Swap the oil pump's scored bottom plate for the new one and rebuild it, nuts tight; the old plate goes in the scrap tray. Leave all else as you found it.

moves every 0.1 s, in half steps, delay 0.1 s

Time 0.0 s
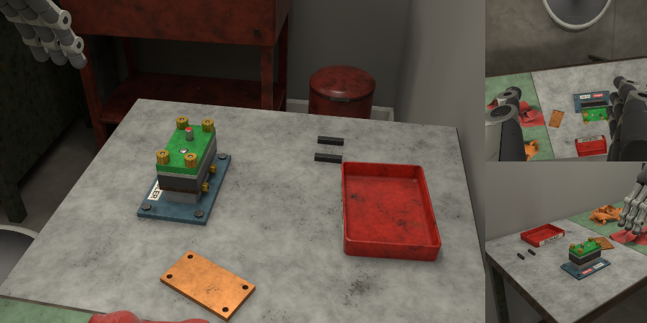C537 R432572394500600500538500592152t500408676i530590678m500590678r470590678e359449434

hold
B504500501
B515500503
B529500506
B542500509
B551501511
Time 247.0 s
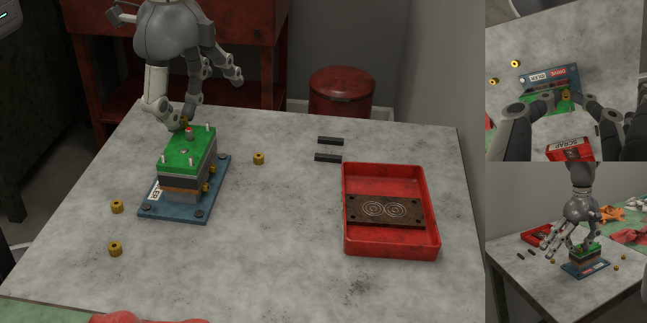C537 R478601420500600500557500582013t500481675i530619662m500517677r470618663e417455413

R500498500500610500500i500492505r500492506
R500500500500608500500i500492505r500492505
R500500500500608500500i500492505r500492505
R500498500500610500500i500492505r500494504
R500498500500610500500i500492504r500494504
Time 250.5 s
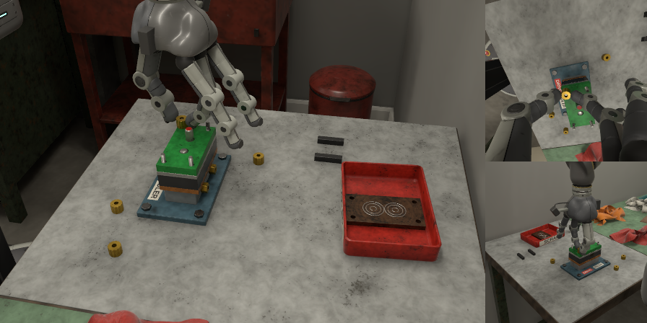C537 R478600420500600500593500464016t500479676i530606671m500519678r470605672e419453426

R500500500500390500500
R500506500500392500500t500498500i500508495m500501500r500508495
R500506500500392500500i500513491m500501500r500514491
R498504500500390500500i500514490m500502500r500515489
R498502500500390500500t500505500i500512490m500496500r500513490
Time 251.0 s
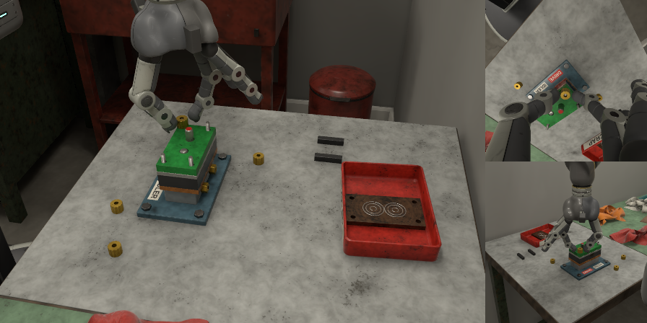C537 R478601420500600500576500565021t500476676i530615665m500521678r470615665e418454418

R500500500500392500500i500507494e496510462
R500500500500406500500
R500500500500448500500t500502499i500502498m500498499r500501499
Rt500506497i500499501m500491496r500496503
Rt500510496i500495504m500485494r500493506
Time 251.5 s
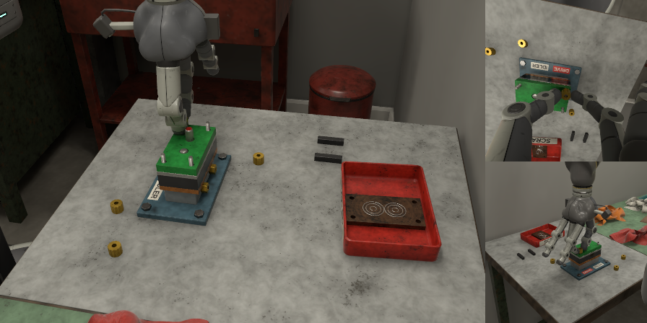C537 R478601420500600500510500600015t500480676i530622659m500518678r470624657e416455410

Rt500511496i500492506r500492506
R500498500500500500500t500511496i500491507m500485495r500492506
Rt500511496i500492506r500492506
Ri500492505m500485494r500492505
R500498500500514500500i500494504r500492505
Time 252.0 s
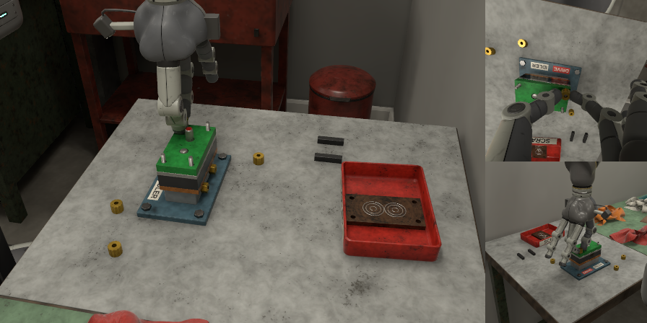C537 R478601420500600500510500600012t500481676i530611668m500516677r470612667e417455410

R500500500500556500500i500494504r500492505
R500500500500594500500i500494504r500492505
R500498500500608500500i500496502r500492505
R500498500500610500500i500499500r500493504
R500498500500610500500i500499500
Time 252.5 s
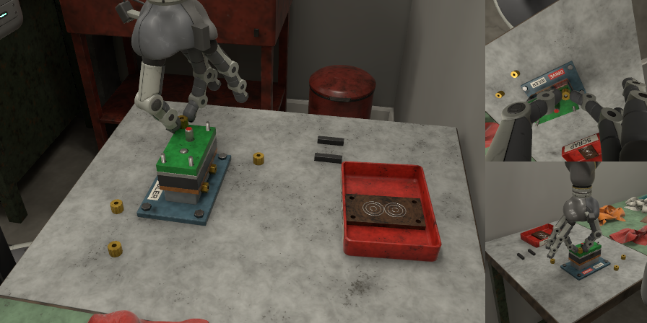C537 R478601420500600500573500568012t500481676i530602673m500516677r470600674e417454415

R500498500500610500500i500497501
R500500500500608500500
R500498500500608500500i500496502
R500498500500610500500i500496502
R500498500500596500500t500507497i500497501m500490496
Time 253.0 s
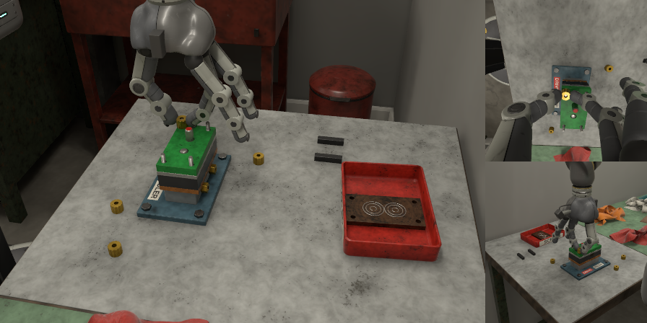C537 R478601420500600500591500459012t500481676i530598675m500516677r470597676e419453425

R500498500500552500500t500502499i500501499m500498499
R500496500500500500500t500499500i500503499m500501500
R500494500500444500500t500498500i500503499m500502500
R500494500500406500500t500497500m500503500
R500496500500392500500
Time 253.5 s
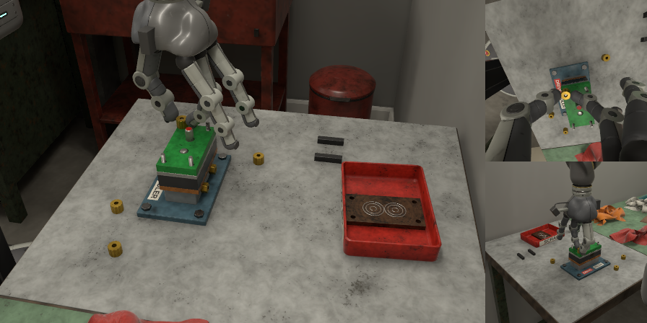C537 R478600420500600500593500464016t500479676i530600674m500518678r470597676e419453426

R500500500500390500500i500507496m500502500r500508496
R498506500500390500500i500515491m500502500r500516491
R498508500500390500500t500499500i500516490r500520487
R500504500500392500500i500515490r500516488
R500500500500392500500t500505500i500512490m500496500r500513489
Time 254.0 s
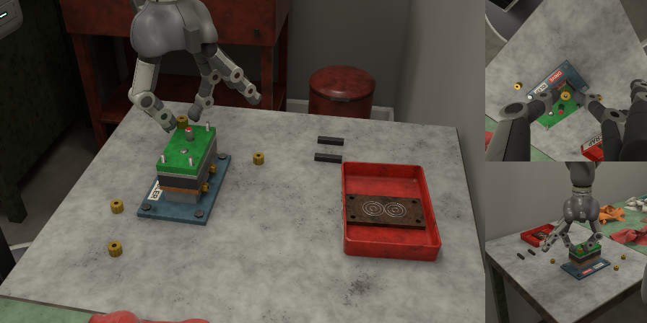C537 R478601420500600500576500565021t500477676i530615665m500521678r470614666e418454418

R500500500500392500500t500505500i500508493
R500500500500404500500e494508466
R500500500500448500500t500501499r500501499
R500500500500500500500t500505497i500501499m500493497r500496503
R500500500500556500500t500509496i500496503m500487494r500493506
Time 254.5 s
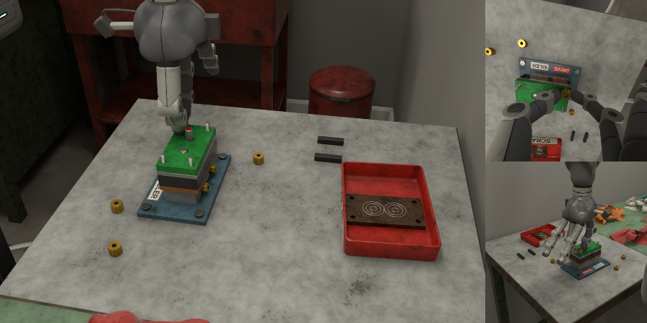C537 R478601420500600500511500599015t500479676i530622660m500518678r470624657e416455410

R500500500500596500500t500510496i500493506m500486494r500492506
R500498500500608500500i500492506r500492506
R500498500500610500500i500494504m500487495r500492506
R500498500500610500500t500510497m500486495r500492505
R500498500500610500500i500494503r500492505
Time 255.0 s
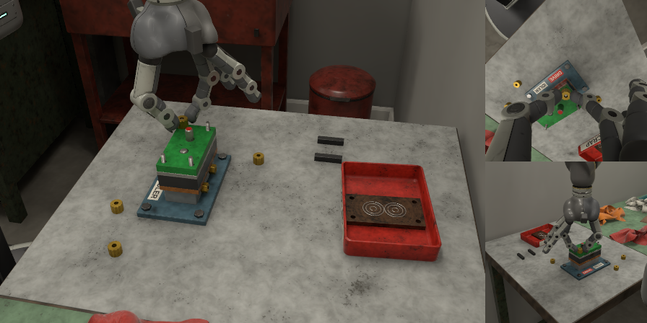C537 R478601420500600500586500551012t500481675i530610668m500516676r470612666e418454417

R500498500500608500500i500493504r500492505
R500498500500608500500i500493504r500492505
R500500500500608500500i500492504r500492504
R500498500500594500500t500506498i500497502m500490497r500496502
R500498500500552500500t500501499i500502499m500498499r500503498
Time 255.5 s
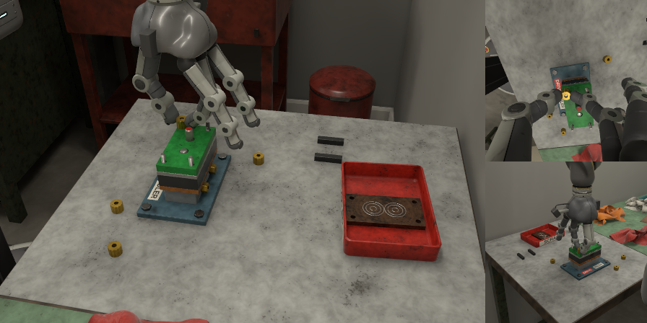C537 R478601420500600500587500451012t500481675i530600674m500516677r470600674e419453425

R500496500500502500500t500499500i500505497m500501500r500506497
R500494500500444500500t500498500m500502500
R500494500500404500500t500498500m500502500
R500496500500392500500t500498500
R500500500500390500500i500502499r500501499
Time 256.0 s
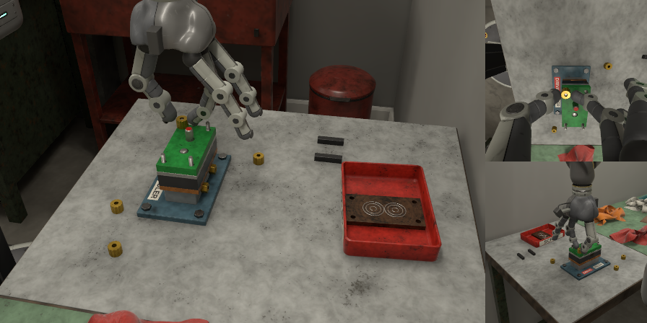C537 R478600420500600500599500485017t500479675i530605671m500519678r470605671e418453424

R500506500500390500500t500498500i500510493m500502500r500510494
R500508500500392500500i500514491r500513491
R500504500500392500500i500514490m500502500r500514490
R498500500500392500500t500504500i500511491m500496500r500512491e496506462
R498500500500390500500m500496500
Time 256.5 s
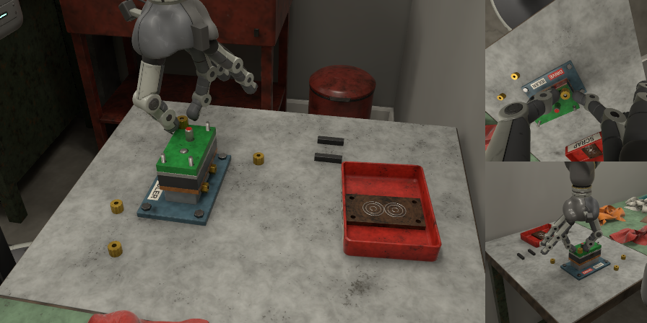C537 R478601420500600500561500579021t500477676i530620661m500521678r470619661e418454416

R500500498500404500500t500504500
R500500500500448500500t500501499
R500500502500500500500t500504498i500502498m500492497r500496503
R500500500500556500500t500509496i500498502m500486494r500493506
R500500500500596500500t500510496i500494504m500486494r500493506
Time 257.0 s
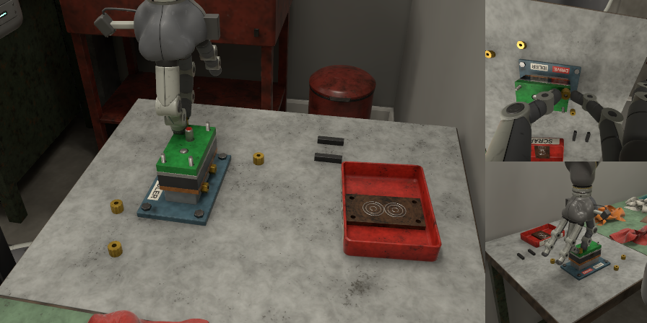C537 R478601420500600500520500598013t500480675i530619662m500517677r470622659e417455410

R500500500500608500500t500510496i500493505m500485494r500492506
R500498500500610500500t500510497i500493505r500492506
R500498500500610500500i500492505r500492506
R500500500500610500500i500492505r500492505
R500500500500610500500i500493504r500492505
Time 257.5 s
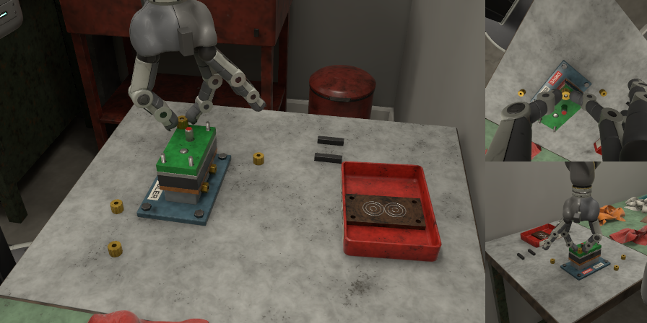C537 R478601420500600500595500532012t500481675i530608670m500516677r470611668e418454419

R500498500500608500500i500493504r500492505
R500498500500608500500i500494503r500492504
R500500500500594500500t500506498i500498501m500490497r500497502
R500498500500552500500t500501499i500503499m500498499r500503498
R500496500500502498500t500499500i500504498m500501500r500505497
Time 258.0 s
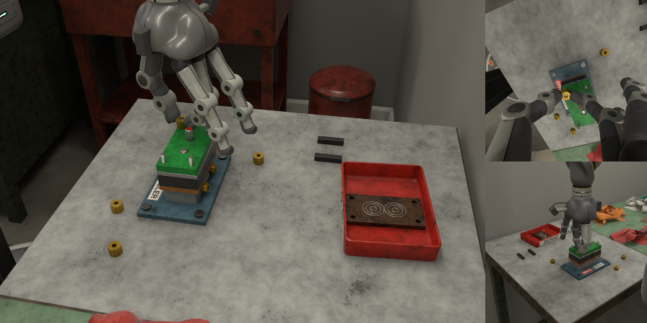C537 R478601420500600500579501439013t500481675i530602673m500517677r470602673e420453427

R500494500500444498500t500498500m500502500
R500494500500404500500t500498500r500502499
R500498500498392502500
R500502500500390500500t500498500i500510494m500502500r500509494
R500504500500390500500t500498500i500514490m500503500r500513491
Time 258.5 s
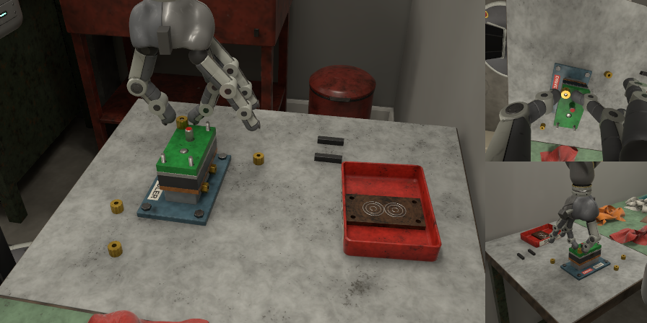C537 R478600420500600500600500507017t500478675i530604672m500519677r470606671e418453423

R498506498500392500500i500512491r500514490
R500504500500392500500i500509492m500502501r500510492
R500502500500390500500t500504501i500511491m500497501r500507494
R498500500500392500500
R500500500500406500500t500504500m500495500
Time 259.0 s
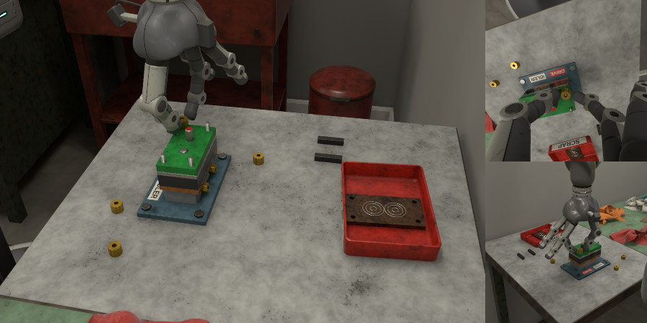C537 R478601420500600500542500591019t500478676i530619662m500520678r470623658e417454415

R500500500500448500500t500502499i500503497m500495498r500499500
R500500502500486500500t500506497i500498502m500490496r500497503
Rt500510496i500494505m500484494r500493506
Rt500511495i500493506m500484493r500492506
Rt500512496i500492506m500484494r500490508
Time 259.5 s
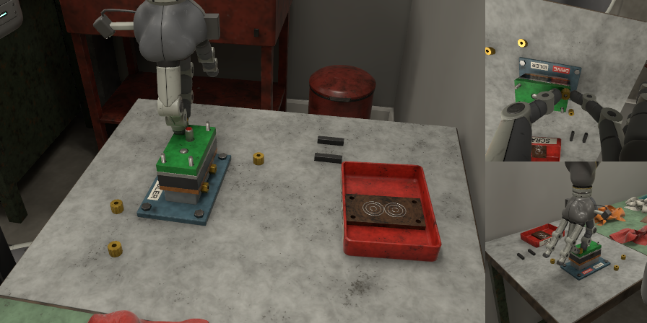C537 R478601420500600500510500600013t500480676i530620661m500516677r470619662e417455411

Ri500492506r500493505
R500498500500514500500i500492506r500497502
R500498500500556500500i500492505r500499501
R500500500500594500500i500493505r500501499
R500500500500608500500
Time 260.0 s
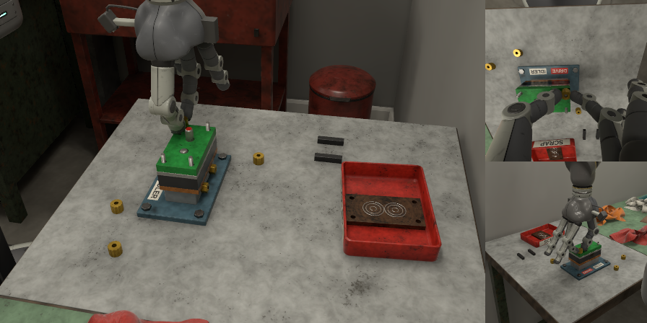C537 R478601420500600500539500592012t500481676i530608670m500516678r470607671e417455413

R500498500500610500500i500496502e503498524
R500498500500610500500i500501499m500484493r500497502
R500500500500610500500i500502499r500495503
R500500500500610500500i500498501
R500498500500608500500i500497501r500498501
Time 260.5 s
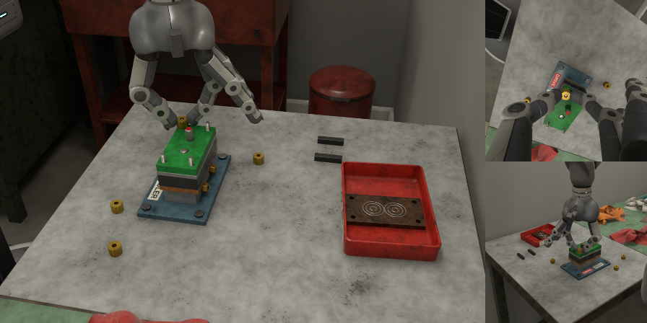C537 R478601420500600500599500510012t500481676i530607671m500516678r470604672e418453420

R500498500500608500500i500499500r500498501
R500498500500594500500t500507497i500501499m500489496
R500498500500552500500t500502499m500497499r500501500
R500496500500502500500t500499500m500501500
R500494500500444500500t500498500m500502500
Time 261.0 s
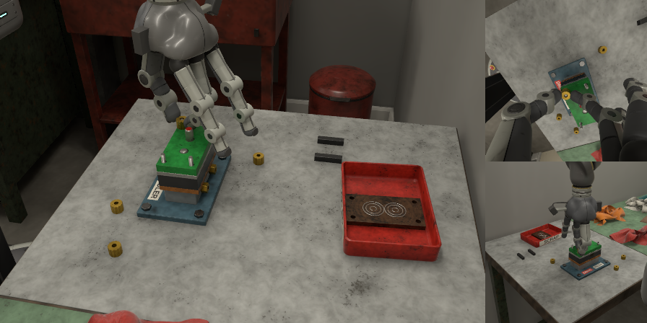C537 R478601420500600500580500440014t500480676i530604672m500517678r470604673e419453427

R500494500500404500500t500497500m500503500
R500500500500390500500t500497500r500499500
R500506500500388500500i500507496m500503500r500505496
R498506500500390500500i500513491r500514490
R498502500500390500500t500504500i500519486m500495500r500521484
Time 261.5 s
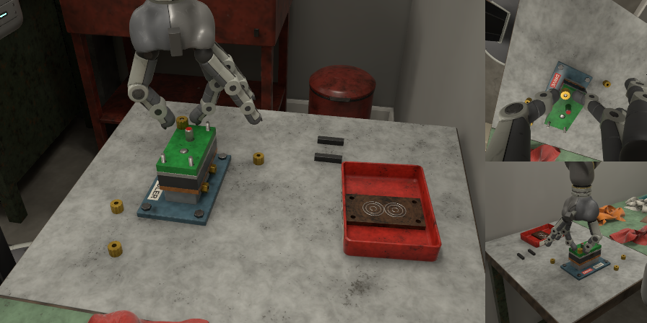C537 R478601420500600500596500528021t500477676i530608670m500521678r470606671e418453421

R500500500500392500500t500503499i500514489m500496499r500515488
R500500500500398500500t500502500i500508493m500498500r500509493
R500500500500434500500t500502499i500502498m500497499
R500500500500482500500t500507498i500496503m500490497r500496503
R500500500500540500500t500511496i500493506m500484494r500493506
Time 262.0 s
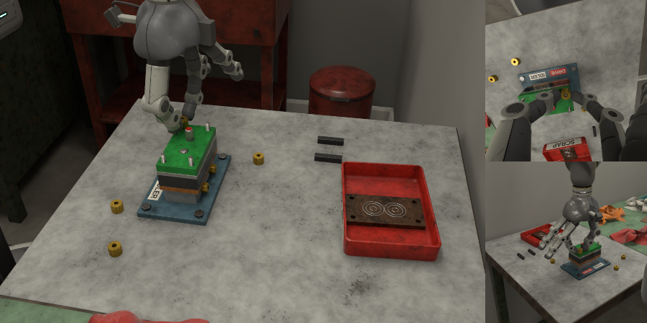C537 R478601420500600500544500590015t500479676i530624658m500518678r470625657e417454414

R500500500500586500500t500511496i500492506m500484493r500493506
R500500500500606500500t500511496i500492506m500484493r500492506
R500500500500610500500i500492506r500492506
R500500498500608500500i500492505r500492506
R500498500500608500500i500492505r500492505
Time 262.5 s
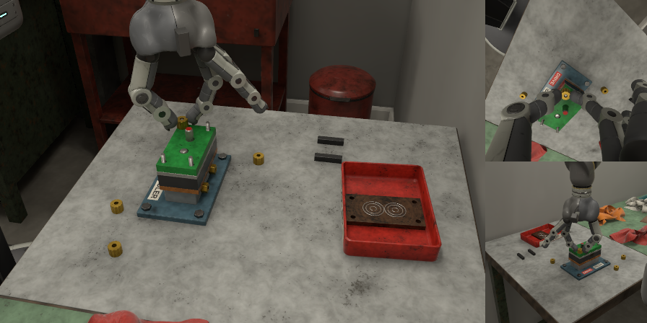C537 R478601420500600500597500525012t500480675i530612667m500516677r470613667e418453420

R500498500500610500500i500492505r500492505
R500500500500612500500i500492504m500485494r500494504
R500498500500582500500t500505498i500498501m500493497r500500501
R500498500500534498500t500499500i500505497m500500501r500504497
R500496500500478498500t500498500m500501500r500504497
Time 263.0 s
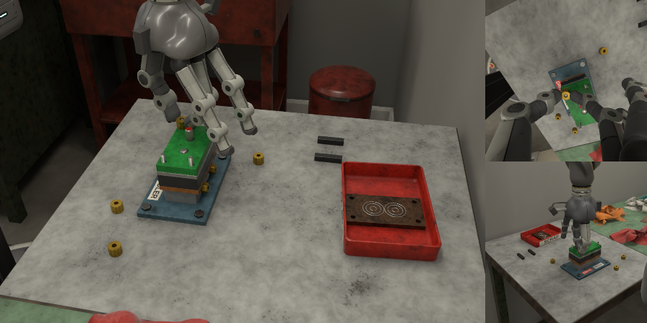C537 R478601420499600500579500439013t500480675i530602672m500517677r470606672e420453427

R500494500500424500500t500497500m500502500
R500496498500396502500m500502499
R500504500500388500500i500503498m500503500r500504498
R498506500500388500500i500510493m500503500r500509493
R498504500500390500500t500499500i500512491r500511492e496506462
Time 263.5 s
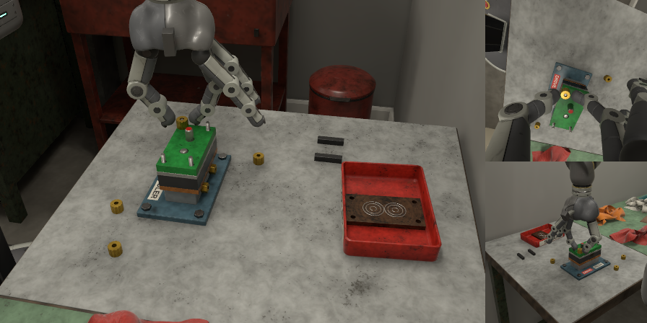C537 R478601420500600500599500516019t500477675i530609668m500520678r470612668e418453423

R500500500500392500500t500504500i500514490m500496500r500511491
R500500498500392500500m500496500
R500500500500410500500
R500500500500452500500t500501500
R500500500500504500500t500504498i500496504m500492497r500499501
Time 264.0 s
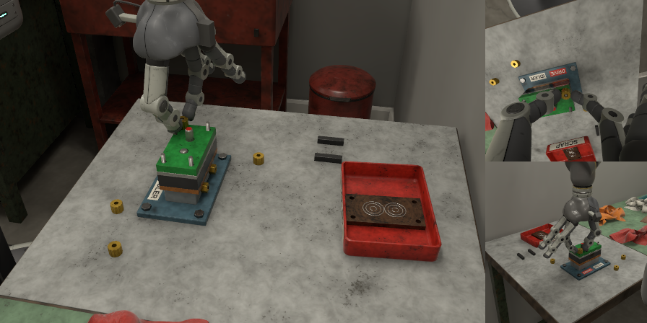C537 R478601420500600500545500589015t500480676i530625657m500518678r470623658e417454414

R500500500500562500500t500508497i500493506m500486494r500495504
R500500500500598500500t500509496i500493506m500484493r500491507
R500500500500608500500t500510497i500492506r500492507
R500498500500608500500i500492506r500492506
R500498500500608500500i500492506r500492505
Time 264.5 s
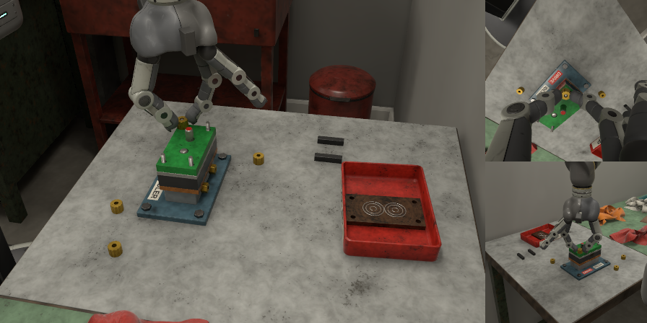C537 R478601420500600500593500537012t500481675i530616665m500516677r470614665e418454419

R500500500500608500500i500492505m500485494r500492505
R500498500500610500500i500492505r500492505
R500498500500604500500t500507497i500496502m500488496
R500498500500564498500t500502499i500502499m500496499r500501499
R500496500500514498500t500499500i500505497m500501500r500505497
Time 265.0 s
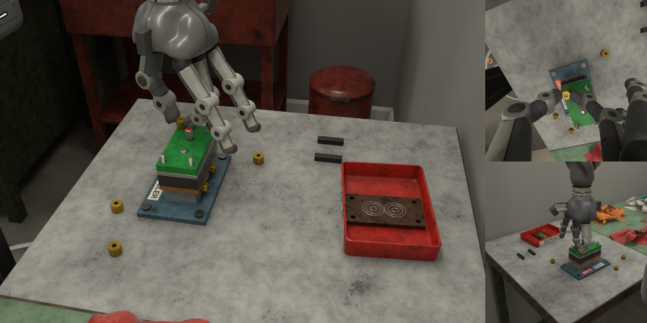C537 R478601420500600500581500442012t500481675i530605671m500516677r470604673e419453427

R500496500500456500500t500498500m500502500r500505497
R500494500500410502500t500498500m500502499
R500500500500390500500t500498500
R500506500500386500500t500498500i500505496m500502500r500506496
R498506500500388500500t500498500i500509493m500502501r500510493
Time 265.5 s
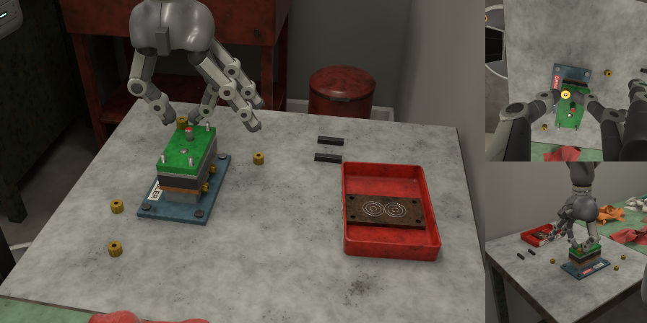C537 R478601420500600500600500503017t500478675i530610668m500519677r470609669e418453423

R500502500500392500500t500502500i500514489m500501501r500515488
R500500500500392500500t500504500m500497501
R500500500500394500500
R500500500500426500500t500499500m500499500
Rt500502499i500499501m500496498r500499501
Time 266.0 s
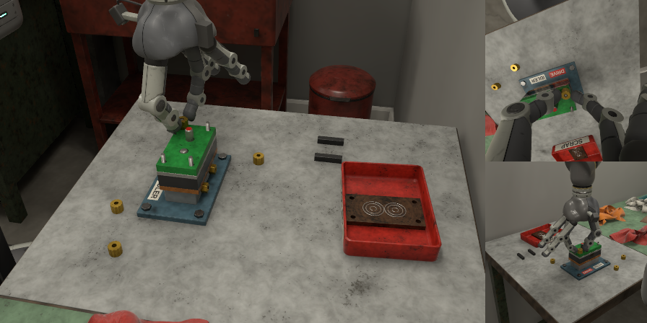C537 R478601420500600500550500587015t500480676i530625657m500518678r470624657e417454415

R500500500500530500500t500507497i500495504m500490495r500493506
R500500500500580500500t500512496i500491508m500483493
R500500500500604500500m500485494r500492506
R500498500500608500500i500492506r500492506
R500498500500608500500i500492506r500492506
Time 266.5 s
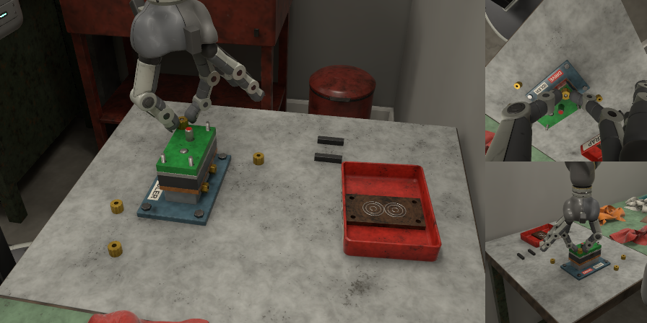C537 R478601420500600500588500548011t500481675i530617664m500516677r470616664e418454418

R500500500500608500500i500492506r500492505
R500500500500610500500i500492505r500492505
R500498500500612500500i500497502r500492505
R500498500500590500500i500499501r500492505
R500500500500544498500i500497501r500492504
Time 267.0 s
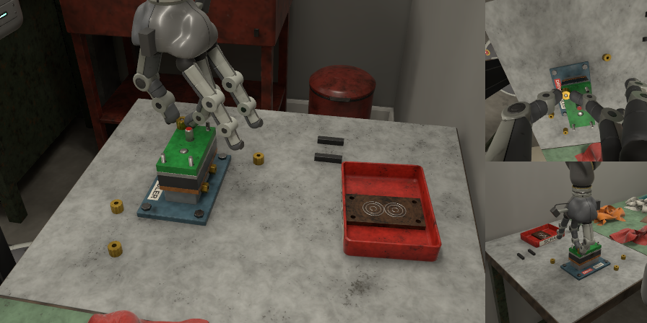C537 R478601420499600500585500448011t500482675i530607671m500516677r470604672e419453427

Ri500499500r500495502
R500498500500500500500
Ri500506496r500497501
hold
Rt500505498i500504498m500492497r500499501
